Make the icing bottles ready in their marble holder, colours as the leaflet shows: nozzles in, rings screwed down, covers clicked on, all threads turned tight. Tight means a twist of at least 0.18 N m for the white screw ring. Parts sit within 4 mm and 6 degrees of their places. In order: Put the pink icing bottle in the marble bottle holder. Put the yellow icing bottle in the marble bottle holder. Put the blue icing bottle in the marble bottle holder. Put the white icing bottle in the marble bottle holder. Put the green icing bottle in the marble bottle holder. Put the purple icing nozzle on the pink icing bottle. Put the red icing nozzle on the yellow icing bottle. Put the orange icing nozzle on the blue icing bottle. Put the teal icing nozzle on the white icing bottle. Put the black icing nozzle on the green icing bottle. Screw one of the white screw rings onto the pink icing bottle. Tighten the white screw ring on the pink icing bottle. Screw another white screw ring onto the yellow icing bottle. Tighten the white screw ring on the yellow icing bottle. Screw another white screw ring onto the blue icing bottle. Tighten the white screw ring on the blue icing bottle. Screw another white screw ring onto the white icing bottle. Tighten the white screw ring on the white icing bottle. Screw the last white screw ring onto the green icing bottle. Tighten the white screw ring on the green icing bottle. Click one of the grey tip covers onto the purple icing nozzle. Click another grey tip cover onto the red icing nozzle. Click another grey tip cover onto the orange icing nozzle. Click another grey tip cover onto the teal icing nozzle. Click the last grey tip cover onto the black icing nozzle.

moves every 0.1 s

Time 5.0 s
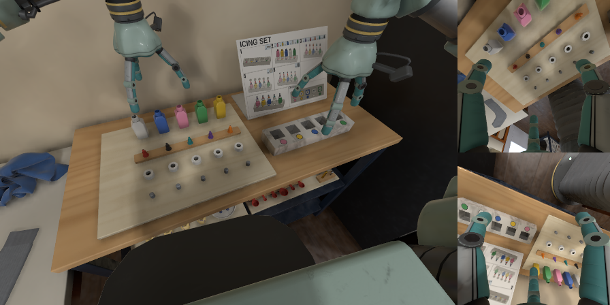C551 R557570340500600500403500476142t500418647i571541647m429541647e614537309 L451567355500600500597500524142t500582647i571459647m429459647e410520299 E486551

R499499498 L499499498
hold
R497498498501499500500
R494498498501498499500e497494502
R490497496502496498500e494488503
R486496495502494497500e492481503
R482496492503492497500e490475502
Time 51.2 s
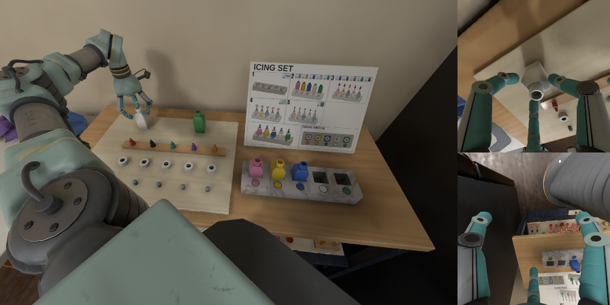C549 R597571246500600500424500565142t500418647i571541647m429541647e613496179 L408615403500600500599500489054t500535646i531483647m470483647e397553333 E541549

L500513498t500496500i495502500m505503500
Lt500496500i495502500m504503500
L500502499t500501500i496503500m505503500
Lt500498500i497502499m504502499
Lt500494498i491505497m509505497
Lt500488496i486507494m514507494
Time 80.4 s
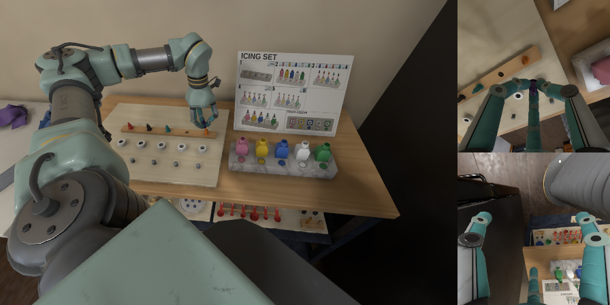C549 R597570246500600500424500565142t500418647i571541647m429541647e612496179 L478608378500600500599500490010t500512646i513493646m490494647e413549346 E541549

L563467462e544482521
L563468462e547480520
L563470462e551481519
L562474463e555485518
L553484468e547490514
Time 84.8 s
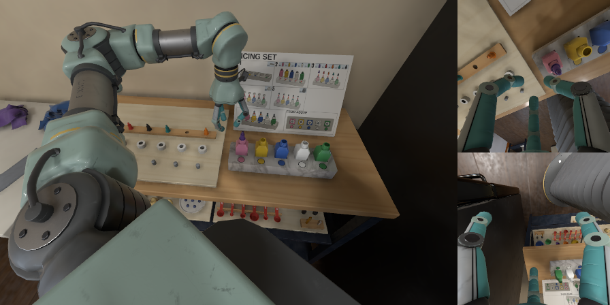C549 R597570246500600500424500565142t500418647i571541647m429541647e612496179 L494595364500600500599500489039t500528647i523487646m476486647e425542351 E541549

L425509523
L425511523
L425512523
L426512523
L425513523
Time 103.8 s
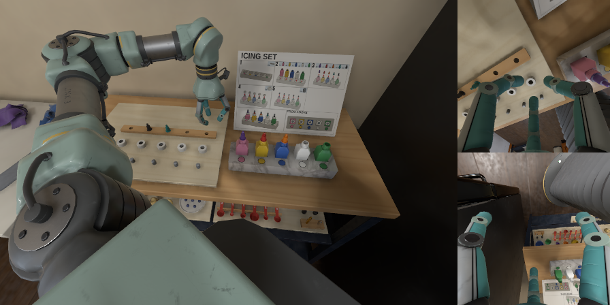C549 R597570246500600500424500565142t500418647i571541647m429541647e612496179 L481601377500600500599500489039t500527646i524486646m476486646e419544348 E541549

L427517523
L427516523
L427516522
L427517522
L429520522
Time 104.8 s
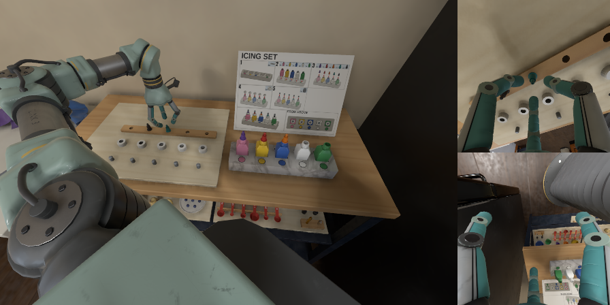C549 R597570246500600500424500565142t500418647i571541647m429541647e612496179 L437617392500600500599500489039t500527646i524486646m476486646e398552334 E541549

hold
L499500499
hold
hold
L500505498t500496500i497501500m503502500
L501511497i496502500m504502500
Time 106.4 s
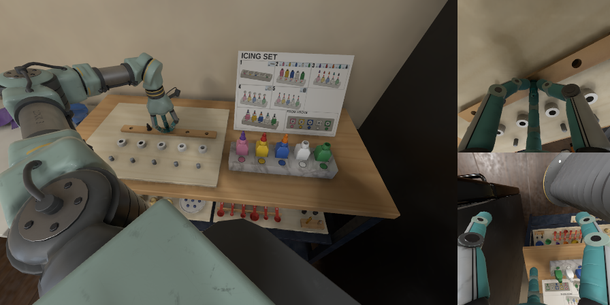C549 R597570246500600500424500565142t500418647i571541647m429541647e612496179 L436626392500600500599500490013t500514647i513492647m488493647e398553334 E541549

L505482497t500501500i496502500m501500500
L512467495t500498499i497502499m504502498
L529458490t500494497i493504496m508505495
L545457485t500491496i491506494m511506494
L560463481t500493497i493504495m508505495
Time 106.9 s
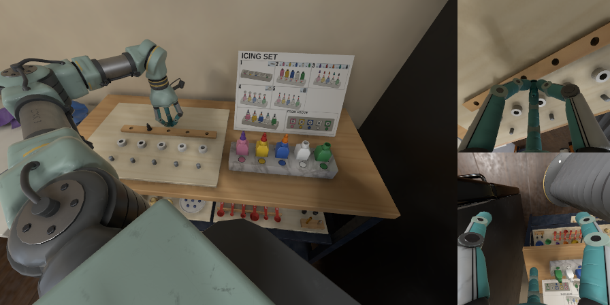C549 R597570246500600500424500565142t500418647i571541647m429541647e612496179 L443616390500600500599500490010t500513646i512493646m489494646e399552335 E541549

L568470478t500494497e528487522
L572476477i493504496e533485525
L574480476m507505496e538484527
L574482475e543484528
L574482475
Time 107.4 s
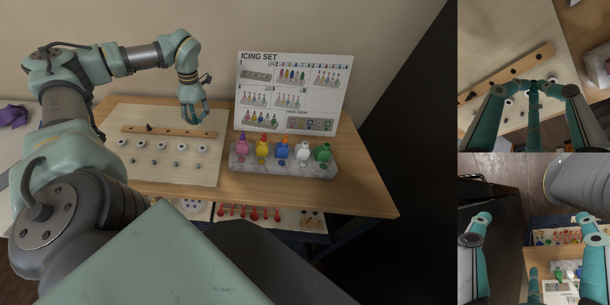C549 R597571246500600500424500565142t500418647i571541647m429541647e612496179 L468608383500600500599500490010t500513646i512493646m489494646e410548343 E541549

L574482475i492505496m508505496
L574482476t500493497
L574483476
L574483476
L575482476i491505495m509506495
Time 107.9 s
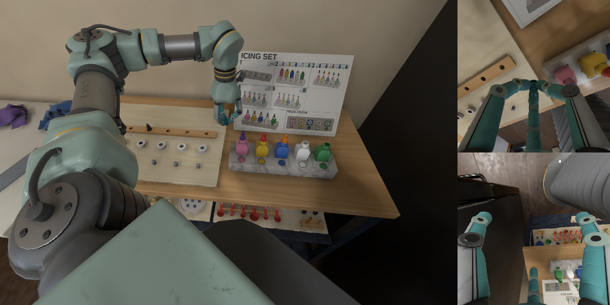C549 R597570246500600500424500565142t500418647i571541647m429541647e612496179 L498601373500600500599500489010t500513646i512493646m489494646e429542353 E541549

L574483476
L575482476
L574483475t500492496i491506495
L574482476
L574483476m510507494
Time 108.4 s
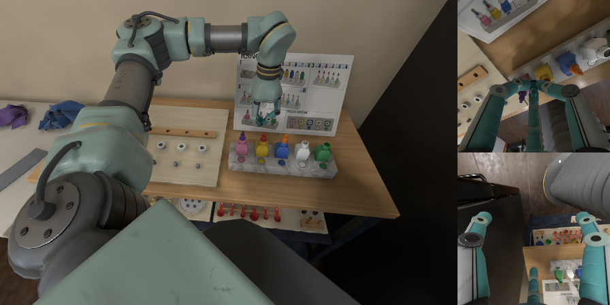C549 R597570246500600500424500565142t500418647i571541647m429541647e612496179 L526595365499600500599501490010t500513646i512493646m489494646e453538357 E541549

L574484476i490506494
L574486476
L573492476
L569500477
L554511482
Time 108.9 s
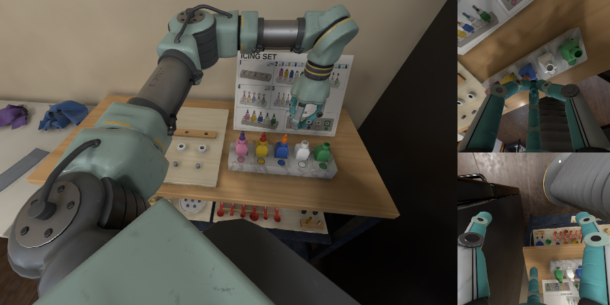C549 R597570246500600500424500565142t500418647i571541647m429541647e611496179 L553592357499600500599501490010t500513646i511493646m489494646e480535355 E541549

L537519487
L519518493
hold
hold
hold
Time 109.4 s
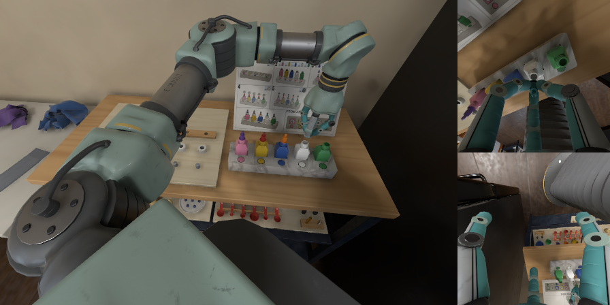C549 R597570246500600500424500565142t500418647i571541647m429541647e611496179 L560597354500600500599500490010t500513646i511493646m489494646e490538353 E541549

hold
hold
L499502500
L499505500
L499511500
L499515500
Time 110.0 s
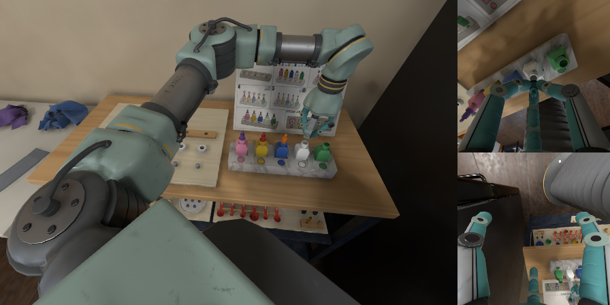C549 R597570246500600500424500565142t500418647i571541647m429541647e611496179 L561598354500600500599500489010t500513646i511493646m489494646e490539353 E541549

L499517499
L498515499
L498512499
L498509499
L499506499
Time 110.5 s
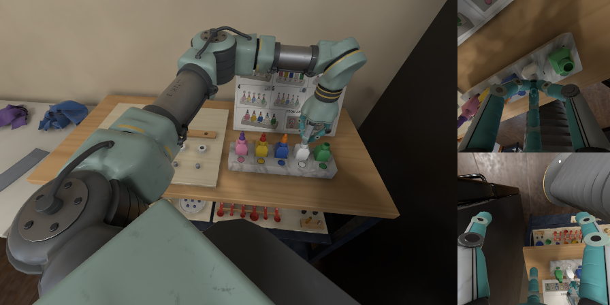C549 R597570246500600500424500565142t500418647i571541647m429541647e611496179 L560605354500600500599500489010t500513646i511493646m489494646e490543353 E541549

hold
hold
hold
Lt500493497i493505496m508505496
L499498500t500498499i498502499m503502499
Lt500501500i501500500m499500500
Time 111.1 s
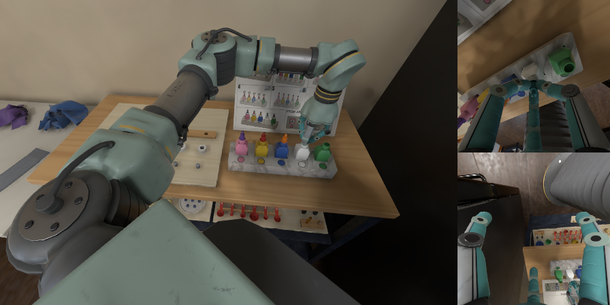C549 R597570246500600500424500565142t500418647i571541647m429541647e611496179 L561605354500600500599500490010t500513646i512493646m489494646e490543353 E541549

L498494500t500502500i502499500m498499500
L497481500t500503500i503498500m497498500
L494465500t500504500i503498500m496498500
L480455504t500512500i510494500m489494500
L463454508
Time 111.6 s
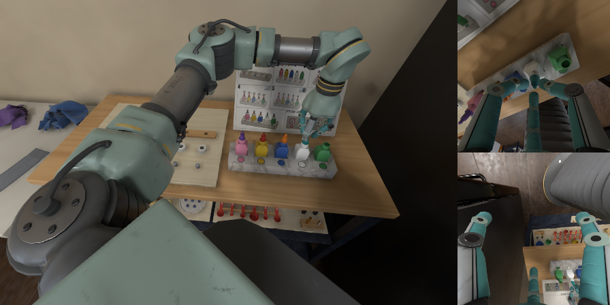C549 R597570246500600500424500565142t500418647i571541647m429541647e611496179 L559598354500600500599500489022t500519646i516490646m484491647e488538353 E541549

L445466514
L433481517
L426495519
L424505520
L424510520
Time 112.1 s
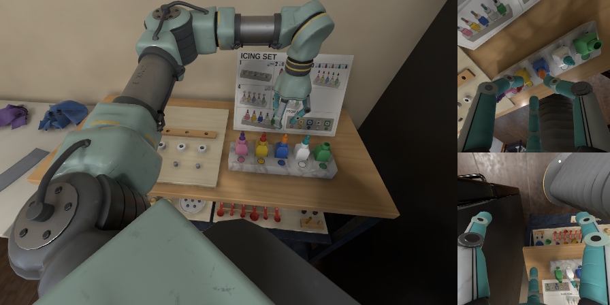C549 R597570246500600500424500565142t500418647i571541647m429541647e612496179 L537590361500600500599500489038t500527646i524486646m476487647e466534357 E541549

L424512520
L425512519
L424512519
L424512519
L424512519
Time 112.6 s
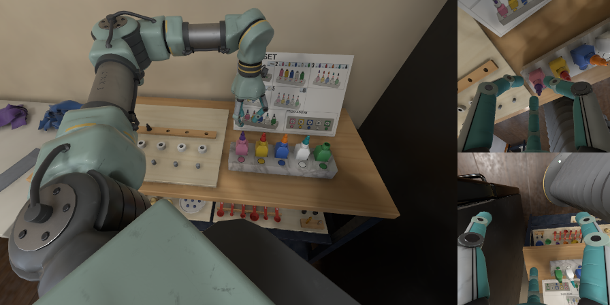C549 R597570246500600500424500565142t500418647i571541647m429541647e612496179 L509595369501600500599500489038t500527646i524486646m476487647e440538355 E541549

L424513519
L425512519
L425512519
L425512518
L425512518
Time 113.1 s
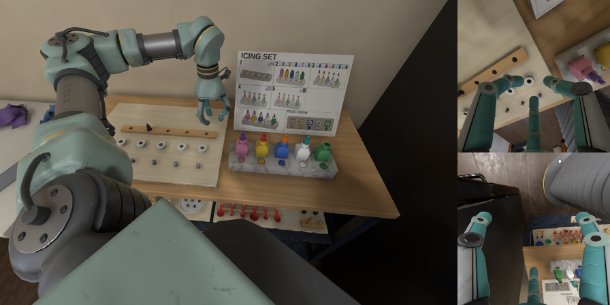C549 R597570246500600500424500565142t500418647i571541647m429541647e612496179 L482600376500600500599500489038t500527646i524486646m476487647e417543347 E541549

L425512518
L425512519
L425513519
L425513519
L425512519
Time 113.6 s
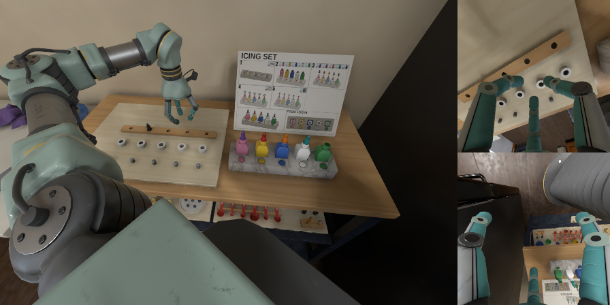C549 R597570246500600500424500565142t500418647i571541647m429541647e612496179 L454606384501600500599499489038t500527646i524486646m476487647e401550337 E541549

L425512519
L425513518
L427516518
L431518516
L444521513
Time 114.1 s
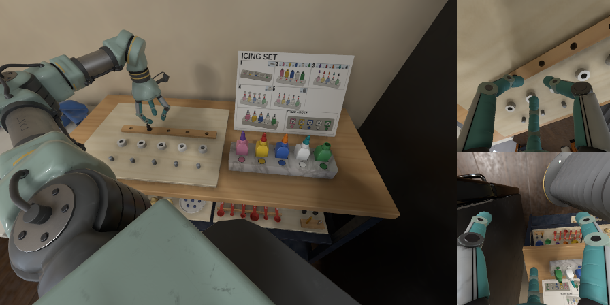C549 R597570246500600500424500565142t500418647i571541647m429541647e612496179 L427612391501600500599499489038t500527646i524486646m476487647e393553329 E541549

L459521509
L476516505
hold
hold
hold
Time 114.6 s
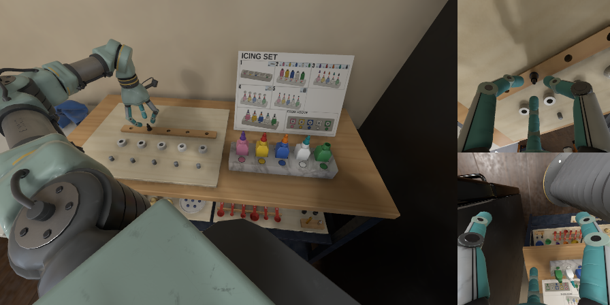C549 R598570246500600500424500565142t500418647i571541647m429541647e612496179 L416618394500600500599500489038t500527646i524486646m476487647e392554328 E541549

hold
hold
hold
L501498498
L502498498
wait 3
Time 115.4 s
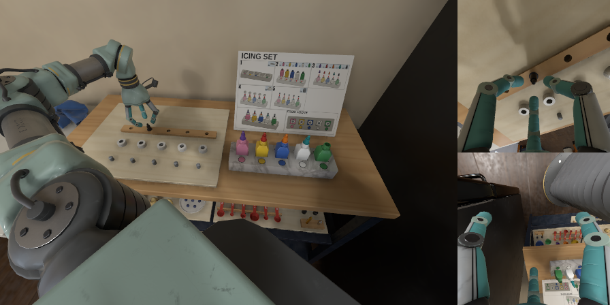C549 R597570246500600500424500565142t500418647i571541647m429541647e612496179 L417618394500600500599500490038t500527646i524486646m476487647e392554328 E541549

hold
L500504498t500496500i497502500m504502500
L500511499
L500518499t500496500m504502500
L500521499t500496500i497502500m504502500
L500518498t500496500i497502500m504502500
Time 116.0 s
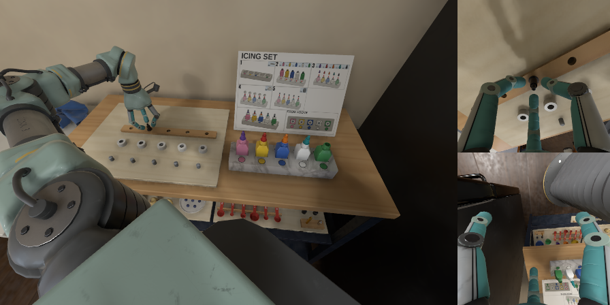C549 R597570246500600500424500565142t500418647i571541647m429541647e612496179 L417623394500600500599500490029t500522646i520488646m481489647e392554328 E541549

L500513498t500496500m504502500
Lt500496500i497502500m504502500
Lt500496500i497502500m504502500
Lt500496501i497502501m504502500
L500499499t500496501i497502501m505503500
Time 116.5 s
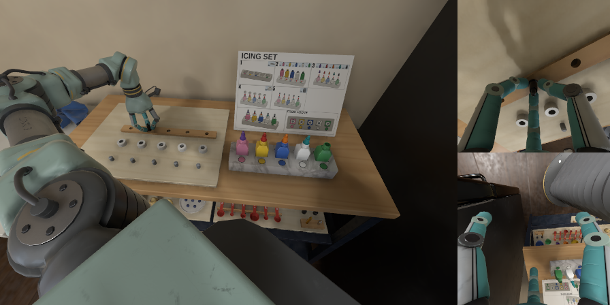C549 R597570246500600500424500565142t500418647i571541647m429541647e612496179 L417626394500600500599500490017t500516647i516491647m486492647e392555329 E541549

Lt500495500i496502500m505503500
L501496499t500494500i495503500m505503500
L505482498t500498500i495503500m501500500
L513467496t500498499i498501499m503502498
L530459491t500494496i494504495m508505495
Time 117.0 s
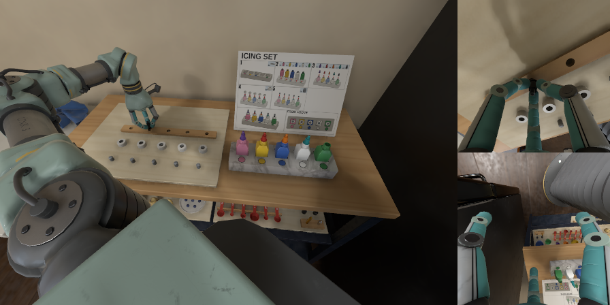C549 R597570246500600500424500565142t500418647i571541647m429541647e612496179 L418621394500600500599500489012t500513648i513492648m489493647e392554328 E541549

L547459486t500492495i491505494m510506494
L562466482
L571473480t500493497
L574479479t500494497i492505496
L575483479e526488525
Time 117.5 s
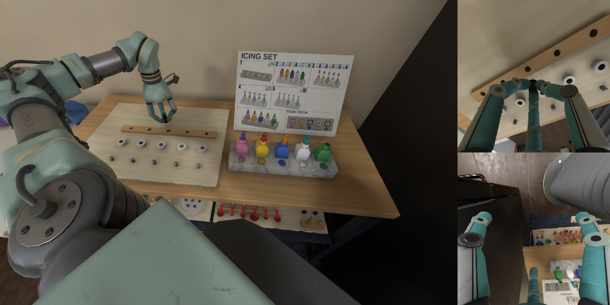C549 R597570246500600500424500565142t500418647i571541647m429541647e612496179 L441610388500600500599500489010t500512646i513493646m490494646e396552332 E541549

Re501497503 L576485479e531485527
L576486478e535484528
L576486478e540483530
L576485478
L576485478
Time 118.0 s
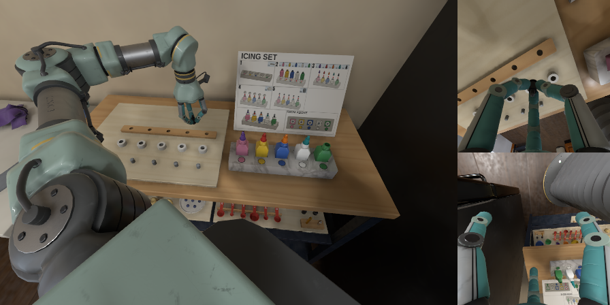C549 R597571246500600500424500565142t500418647i571541647m429541647e612496179 L469606380500600500599500490010t500512646i513493646m490494646e408547342 E541549

L576485478
L576486478
L576486479
L576486479
L576486479
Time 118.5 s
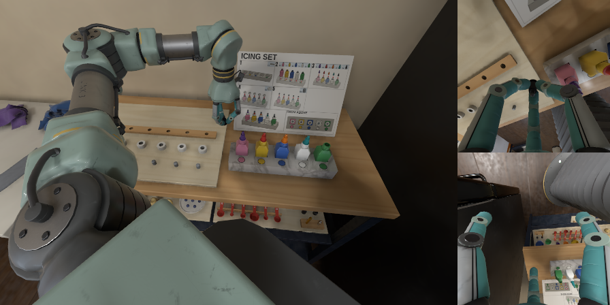C549 R597571246500600500424500565142t500418647i571541647m429541647e612496179 L498601373499600500599501490010t500512646i513493646m490494646e428542352 E541549

L576486478
L576486478
L576486478
L576486479
L576486479
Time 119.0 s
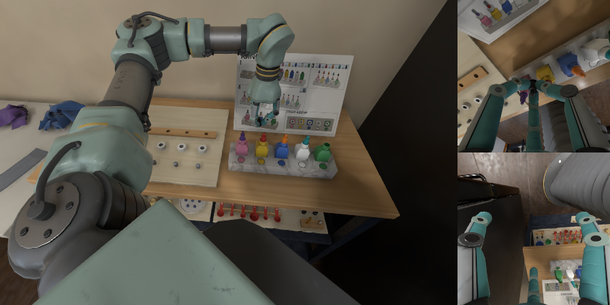C549 R597571246500600500424500565142t500418647i571541647m429541647e612496179 L526596366500600500599500490010t500512646i513493646m490494646e453538357 E541549

L576486479
L576487479
L576487478
L576488478
L575490478
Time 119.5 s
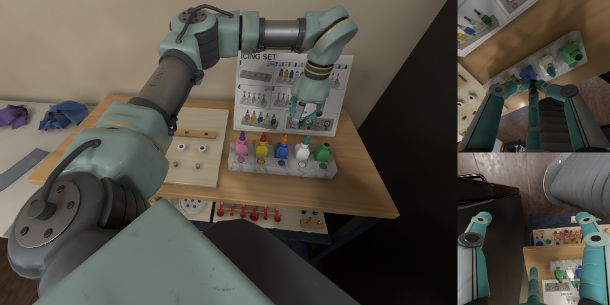C549 R597571246500600500424500565142t500418647i571541647m429541647e611496179 L554592358499600500599501490010t500512646i513493646m490494646e481534355 E541549

L573496479
L569503481
L554513485t500493497i490505495m510505495
L536520489t500492496i489506494m511506494
L518518494t500491496i488506494m512507494
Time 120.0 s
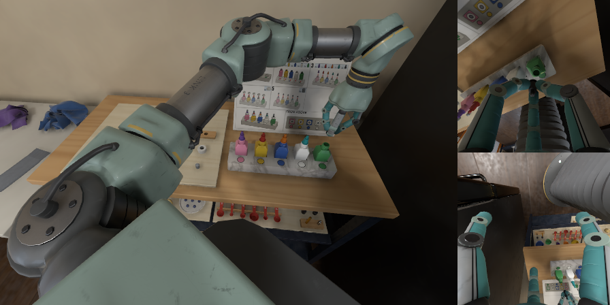C549 R597571246500600500424500565142t500418647i571541647m429541647e611496179 L576595353499600500599501490010t500512646i513493646m490494646e505536345 E541549

Lt500494497i491504496m508505496
L501504499
hold
hold
hold
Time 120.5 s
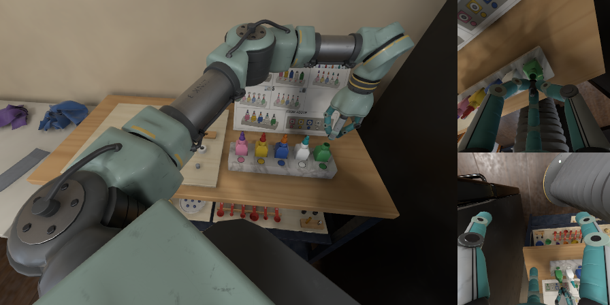C549 R597571246500600500424500565142t500418647i571541647m429541647e611496179 L578597352500600500599500489010t500512646i513492646m490494647e507538344 E541549

hold
hold
L497499501
L496499501
hold
hold
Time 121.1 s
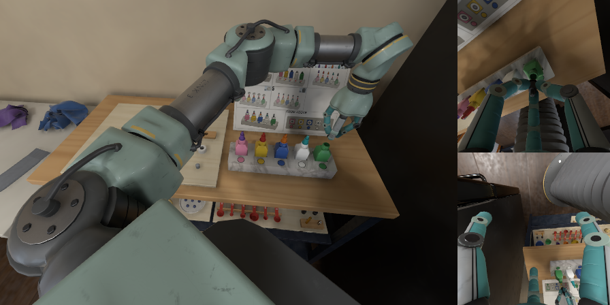C549 R597571246500600500424500565142t500418647i571541647m429541647e611496179 L577597352500600500599500489010t500512646i513492646m490494647e507538345 E541549

hold
L498499500
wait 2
L498502499
L499505498
L499511498
L499516498
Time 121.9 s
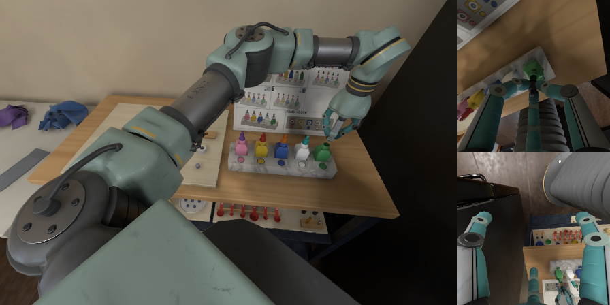C549 R597571246500600500424500565142t500418647i571541647m429541647e611496179 L577599352500600500599500490010t500512646i513492646m490494647e507539345 E541549

L499518499
L498516499
L498512500i491505495m509504495
L498509499
L498506499
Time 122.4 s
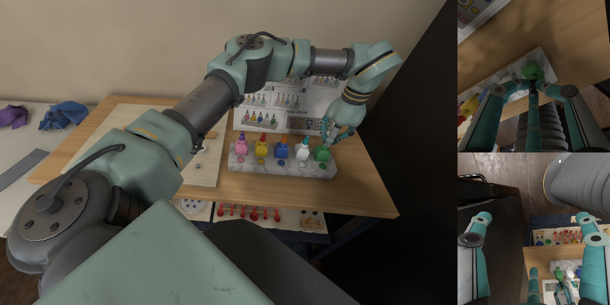C549 R597571246500600500424500565142t500418647i571541647m429541647e611496179 L577605352500600500599500490010t500512646i513493646m490494647e507542345 E541549

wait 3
L498499500t500497499i495503498m505502498
Lt500500501i499500500m500500501
L498498500t500502500i501499500m499499500
L498495500500499500500t500503500i502498500m498499500
L496482500500492500500t500504499i503498499m497498499
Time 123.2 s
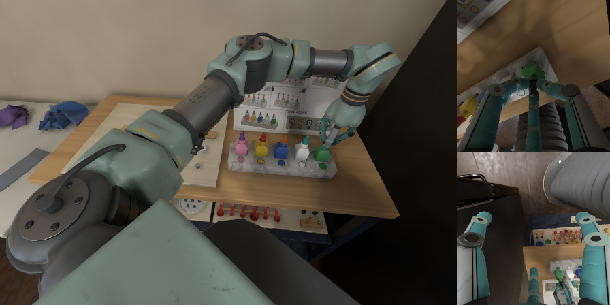C549 R597571246500600500424500565142t500418647i571541647m429541647e611496179 L577605352500600500599500490014t500515647i515491646m488493647e507543345 E541549

L490466501500484500500t500508500i507496500m491495500
L472460503500471500500t500516500i514492500m485491500
L452463506500461500500t500519500i516491501m482490500
L434474509500453500500i511494501
L424485511500450500500i506497500
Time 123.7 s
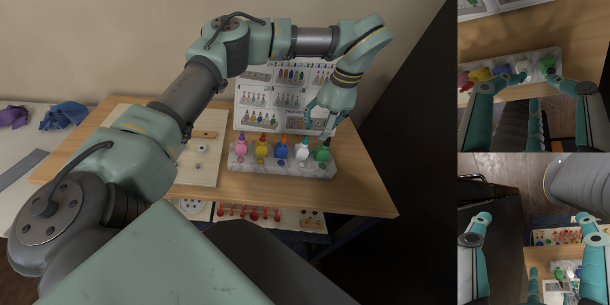C549 R597571246500600500424500565142t500418647i571541647m429541647e611496179 L564593354500600500595500530053t500535647i530483647m470483647e496536350 E541549

L419493511500448500500i502499500
L418499511500448500500
L418501510499447500500
L419502510499448500500
L419502510499447500500
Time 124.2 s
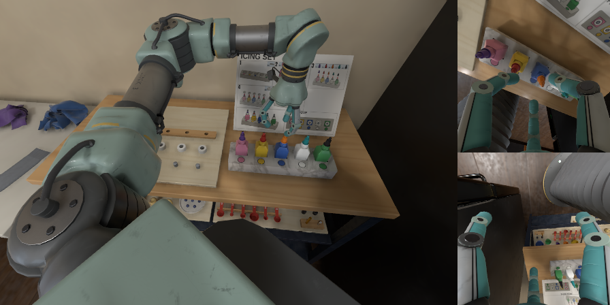C549 R597571246500600500424500565142t500418647i571541647m429541647e612496179 L535593358501600500556500583056t500536647i531482647m468482646e467539358 E541549

L419502511500448501500
L418502511500448501500
L419502511500448501500
L419502510500448501500
L419503510500448500500
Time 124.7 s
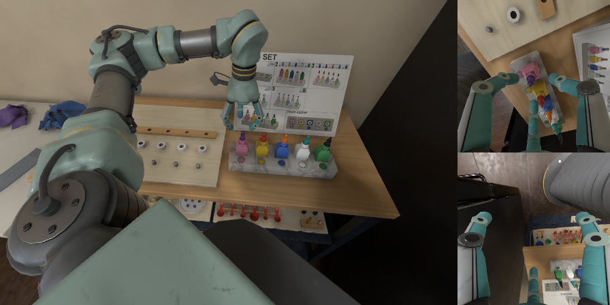C549 R597571246500600500424500565142t500418647i571541647m429541647e612496179 L505594363500600500492500600057t500536647i531482647m468482646e438544356 E541549

L419505510500448500500
L421510510500448500500
L428523509499447501500
L438537507499447501500
L456553505500448501500
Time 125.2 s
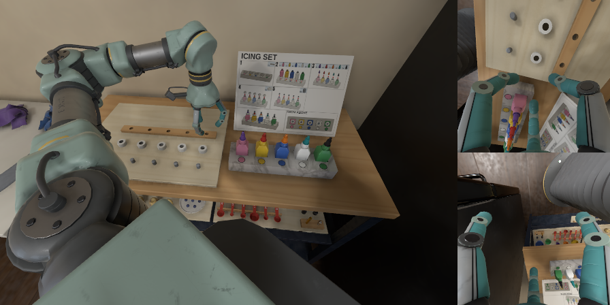C549 R597570246500600500424500565142t500418647i571541647m429541647e612496179 L478602367500600500431500573057t500536647i531482647m468482646e413550346 E541549

L473562502500449501500
L487560500501456500500
L495550499500464500500
L498533499501476500500
hold
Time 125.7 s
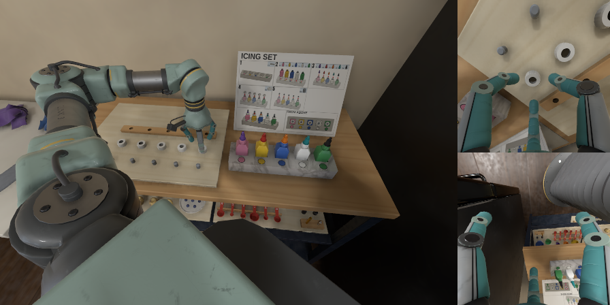C549 R597571246500600500424500565142t500418647i571541647m429541647e612496179 L473621367500600500405500531057t500536647i531482647m468482646e408556342 E541549

L500506498
hold
hold
hold
L501504499t500496500i496502500m503502500
L503509499t500495500i495502500m504502500
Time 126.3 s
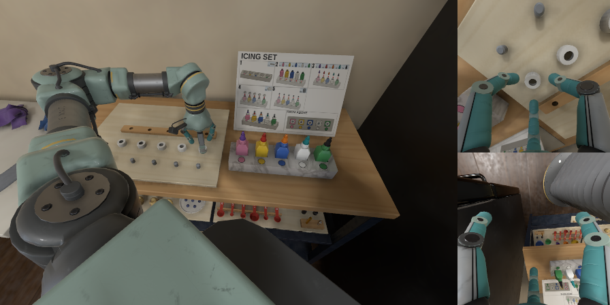C549 R597571246500600500424500565142t500418647i571541647m429541647e612496179 L473623367500600500404500528056t500536647i531482647m469482646e408556342 E541549

L502515498t500495500i495502500m504502500
L502517498t500495500i495503500m504502500
L500515498t500495500i496503500m504502500
L500510499t500495500i496503500m504502500
L500506499t500495500i496503500m504502500
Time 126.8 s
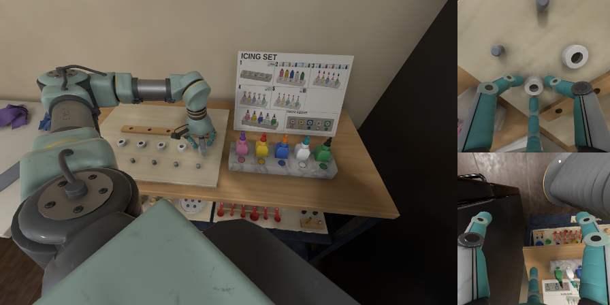C549 R597571246500600500424500565142t500418647i571541647m429541647e612496179 L474628367500600500404500528040t500527646i524486647m475485646e409558343 E541549

Lt500495500i495502500m504502500
Lt500495500i495502500m504502500
Lt500495500i495502500m504502500
Lt500495500i495503500m504502500
L500496499t500498499i497502499m502501499
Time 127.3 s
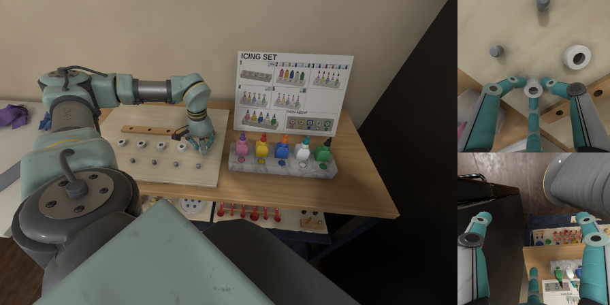C549 R597571246500600500424500565142t500418647i571541647m429541647e612496179 L474629367500600500404500528030t500522647i519489647m479487647e409558343 E541549

L503484499500498500500t500494497i492505496m508505496
L508470498500496500500t500490495i486508492m513508493
L519455495500493500500t500488495i485509492m515509493
L530447492500491500500
L540445490500489500500e532487520
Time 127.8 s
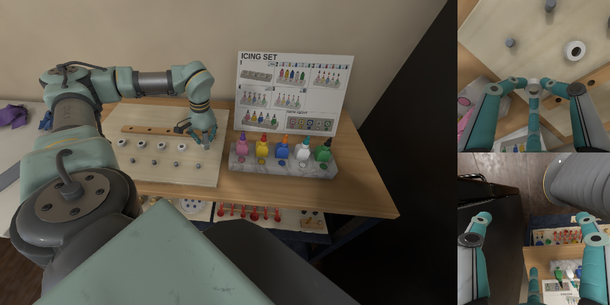C549 R597570246500600500424500565142t500418647i571541647m429541647e612496179 L478619366500600500403500523027t500521646i518490646m480489646e411556345 E541549

L547446489500488500500
L551449488500488500500m514507494
L553451487500488500500
L554454487500488500500
L553459487500488500500
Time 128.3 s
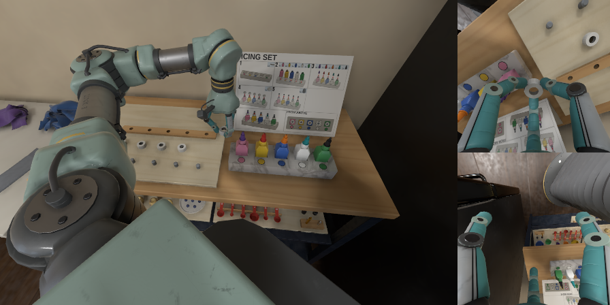C549 R597571246500600500424500565142t500418647i571541647m429541647e612496179 L496601363500600500400500508027t500521646i518490646m480488646e427551353 E541549

L546471488500489500500
L536485490500491500500
L523495493
hold
hold
